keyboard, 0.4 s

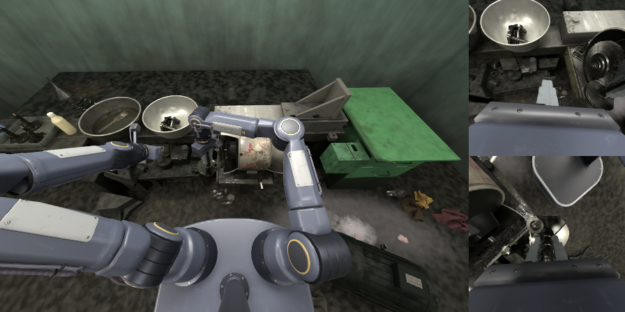R -124 619 395, 0 98 -18, -57 -15 -81, 23. L -323 552 408, 12 74 66, 98 -1 -18, 0. Base. Head 0 56. Camera 848, 0 83 56, 100 0 0

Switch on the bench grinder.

R> d15 r3 s15 k1 l1 x23
